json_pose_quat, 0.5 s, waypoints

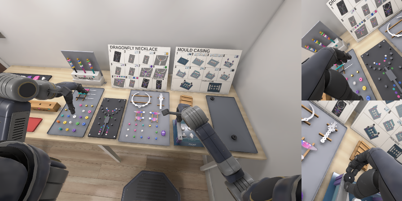R 441 -120 85, 0 1 -100, 100 -8 0, 19, tips 14 30 125, 23 63 125, 6 64 125, -10 43 56, -22 42 51. L 403 369 230, 0 0 -100, -100 0 0, 96, tips 15 12 123, 21 -106 124, 4 -106 125, -13 -107 122, -28 -104 102. Base. Camera 106 7 664, 60 5 -79, 9 -100 0
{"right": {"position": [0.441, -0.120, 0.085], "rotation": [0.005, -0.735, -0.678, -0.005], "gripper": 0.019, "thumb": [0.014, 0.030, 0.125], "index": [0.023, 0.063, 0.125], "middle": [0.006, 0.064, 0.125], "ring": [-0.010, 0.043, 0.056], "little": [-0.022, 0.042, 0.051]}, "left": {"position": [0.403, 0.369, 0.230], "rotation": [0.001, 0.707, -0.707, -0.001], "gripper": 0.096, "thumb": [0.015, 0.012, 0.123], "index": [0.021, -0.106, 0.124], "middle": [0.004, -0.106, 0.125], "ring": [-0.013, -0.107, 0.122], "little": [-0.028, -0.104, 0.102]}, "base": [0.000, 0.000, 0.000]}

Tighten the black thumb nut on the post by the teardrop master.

{"right": {"position": [0.442, -0.120, 0.085], "rotation": [0.004, -0.937, -0.349, 0.001], "gripper": 0.004, "thumb": [0.014, 0.031, 0.124], "index": [0.023, 0.062, 0.125], "middle": [0.006, 0.063, 0.125], "ring": [-0.011, 0.044, 0.055]}, "left": {"position": [0.404, 0.369, 0.229]}}
